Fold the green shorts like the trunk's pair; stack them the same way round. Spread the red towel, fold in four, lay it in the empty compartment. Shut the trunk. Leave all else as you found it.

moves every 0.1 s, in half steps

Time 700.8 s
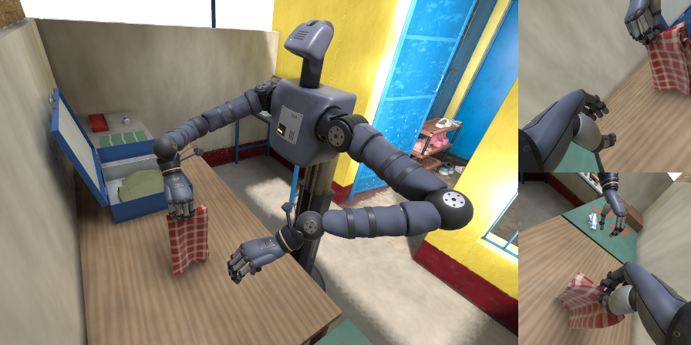C531 R449639409500600500553500415000t518544622i523560626m504559626r488552622l472554609e440603506 L498647362470595493593530522040t515480624i521426626m504426626r487425622l472423610e612587364

R494448509498526499500
R490452516496532499500
R484454521497532497500
R481454526499532498500
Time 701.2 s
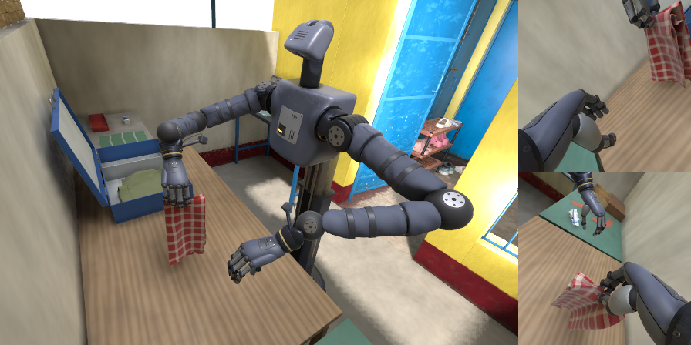C531 R446628413501600498532497405000t518544622i523560626m504559626r488552622l472554609e437600512 L498647363470595493593531522040t515480624i521426626m504426626r487425622l472423610e612587364

R478456527498532499500e484476539
R478460529498532499500
R475462531498532499500
R476466529498532499500
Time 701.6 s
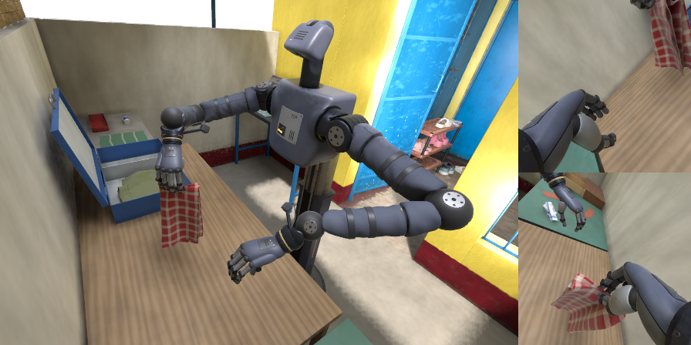C531 R441620419500600496508496400000t517544622i524560626m504559626r488552622l472554609e434596520 L498647363470595493593530522040t515480624i521426626m504426626r487425622l472423610e612587364

R476470529498532499500
R476474529498530499500
R476474529498528501500
R476476529498528501500
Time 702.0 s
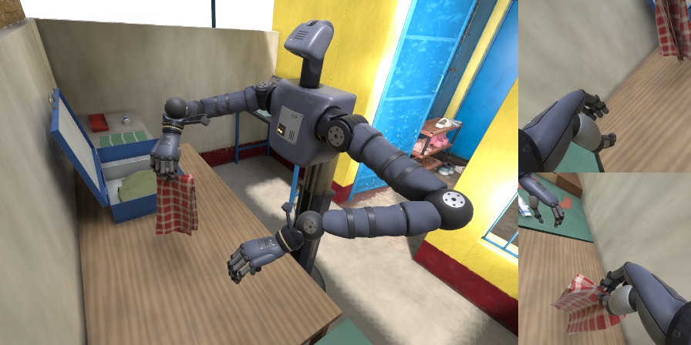C531 R436614425499600494486494401000t517544622i524559626m504559626r488552622l472554609e433594527 L498647362470595493593530522040t515480624i521426626m504426626r487425622l472423610e612587364

R473478530498528499500
R471478532500528500500
R471478534499528502500
R471480534498528501500
